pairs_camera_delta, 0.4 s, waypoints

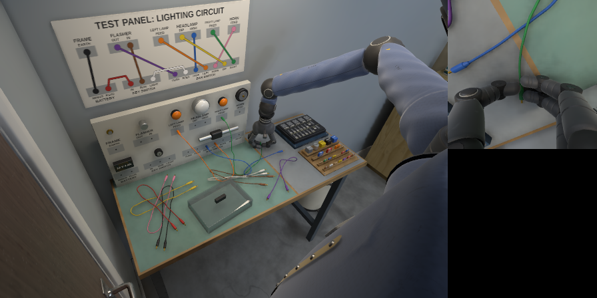R 196 -15 1368, -3 70 71, -99 -9 5, 1, tips 0 -15 158, 15 6 159, -15 12 160. Base. Camera 912, 3 -74 -68

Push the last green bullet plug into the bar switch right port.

position x=+2 y=-1 z=-3 rotation rx=+0.1 ry=+0.1 rz=-0.1 grip=-1 thumb thumb_x=+0 thumb_y=+3 thumb_z=-1 index index_x=+0 index_y=-1 index_z=+1 middle middle_x=+0 middle_y=-3 middle_z=-1 | base forward=+0 left=+0 turn_left=+0.0
